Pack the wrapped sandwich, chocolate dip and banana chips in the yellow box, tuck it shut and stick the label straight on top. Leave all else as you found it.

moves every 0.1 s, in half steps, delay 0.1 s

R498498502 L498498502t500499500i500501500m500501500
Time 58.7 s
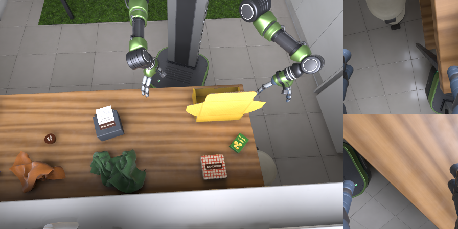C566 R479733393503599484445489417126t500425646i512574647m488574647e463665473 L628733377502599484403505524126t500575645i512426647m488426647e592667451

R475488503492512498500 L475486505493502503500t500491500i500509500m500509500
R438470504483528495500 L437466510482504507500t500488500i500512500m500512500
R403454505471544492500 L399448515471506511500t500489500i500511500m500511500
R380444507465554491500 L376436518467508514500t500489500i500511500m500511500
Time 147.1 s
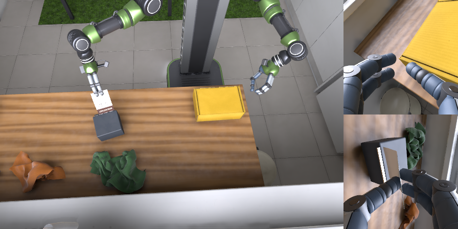C566 R421716373525558422518418445000t500493645i512506646m488507646e479665460 L600721377446548431457555571014t500516646i512485647m488485647e611669484

R634484504500506500500 L467512479473560460500
R640492503498506500500 L467510479473560460500
R636498502498506498500 L467510479474558458500
R632500504498506498500 L465510479474558458500
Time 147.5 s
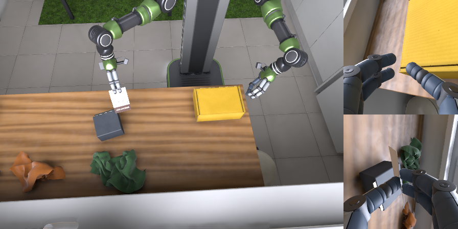C566 R446714374522558421516419444000t500493645i512506646m488507646e496669471 L594724373435552445500573568014t500516646i512485647m488485647e613669476

R628500503 L465510481474558458500
R627500505498504500500 L463508479473558460500
R627500505498506500500 L465510479475554460500
R629500505498506500500 L469508482477550463500
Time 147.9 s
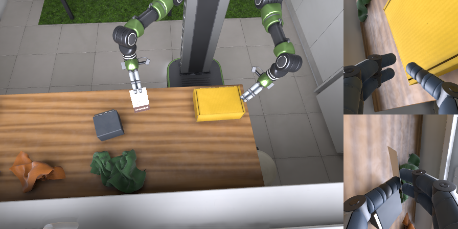C566 R469714374519558421514418444000t500493645i512506646m488507646e505669483 L588726369432561460541577548014t500516646i512485647m488485647e612668469

R628498503498506500500 L476506487481540470500
R628498503498506498500 L484504491488528479500
R626500504498506498500 L491502496492516490500
R627500505498506498500
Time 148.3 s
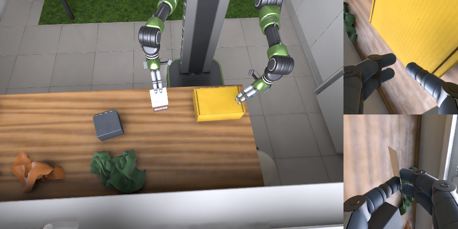C566 R492714374515557419511418444000t500493645i512506646m488507646e505667493 L584727367434568468561573531014t500516646i512485647m488485647e611668466

R627500505500504500500
R628498503500504500500
R628500503500506498500
R628500503500506498500
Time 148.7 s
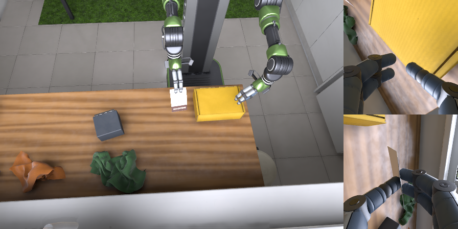C566 R515714375512557419509418443000t500493645i512506646m488507646e498667495 L584727367434568467561573530014t500516646i512485647m488485647e611668466

R628500503498506498500
R628500503498504500500
R628500503500506498500
R628498503500506498500
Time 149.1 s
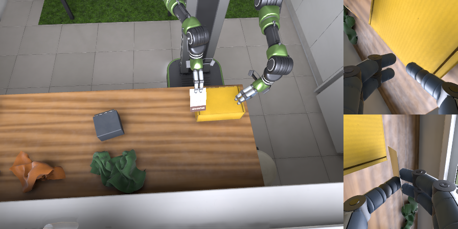C566 R538715375509557418507418444000t500493645i512506646m488507646e495668487 L584727367434568467561573530014t500516646i512485647m488485647e611668466

R624498504500506498500
R613500504500504500500
R591500504
R565500503500502500500
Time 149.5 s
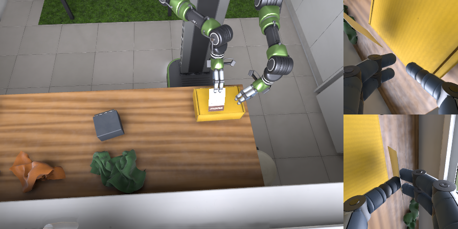C566 R559715375506557418505418443000t500493645i512506646m488507646e500669477 L584727367434568467561574530014t500516646i512485647m488485647e611668466

R534498503
hold
hold
hold
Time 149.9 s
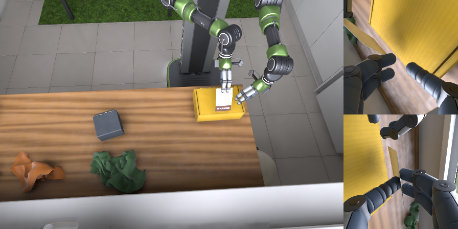C566 R563715375505557418504418443000t500493645i512506646m488507646e502669475 L584727367434568467561574530014t500516646i512485647m488485647e611668466

hold
hold
R500500502
R498500502
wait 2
